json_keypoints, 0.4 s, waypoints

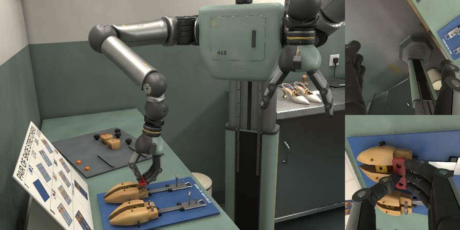R 485 -206 924, 17 -18 -97, -68 69 -25, 7, tips 0 -13 143, 23 12 145, 0 12 145, -23 12 146. L 498 256 1207, 0 0 -100, 0 -100 0, 126, tips 0 76 145, 23 -74 147, 0 -74 147, -23 -74 147. Base. Camera 1325 354 1429, -85 -45 -29, -45 89 -4
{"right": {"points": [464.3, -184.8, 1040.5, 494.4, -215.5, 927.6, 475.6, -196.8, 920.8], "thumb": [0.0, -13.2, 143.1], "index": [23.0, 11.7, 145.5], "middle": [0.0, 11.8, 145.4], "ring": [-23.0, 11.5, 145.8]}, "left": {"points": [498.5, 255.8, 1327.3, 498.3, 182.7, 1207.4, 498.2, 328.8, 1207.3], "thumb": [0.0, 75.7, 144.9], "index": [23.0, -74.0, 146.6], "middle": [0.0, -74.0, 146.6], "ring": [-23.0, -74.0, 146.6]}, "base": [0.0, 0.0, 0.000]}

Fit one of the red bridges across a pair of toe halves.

{"right": {"points": [464.2, -184.5, 1036.1, 491.9, -213.5, 922.6, 478.3, -199.7, 917.5], "thumb": [0.0, 10.8, 129.1], "index": [23.0, 1.9, 141.9], "middle": [0.0, 4.3, 142.9], "ring": [-23.0, 1.0, 141.4]}, "left": {"points": [498.4, 256.4, 1327.2, 498.3, 183.3, 1207.2, 498.2, 329.4, 1207.2]}, "base": [0.1, 0.1, 0.000]}
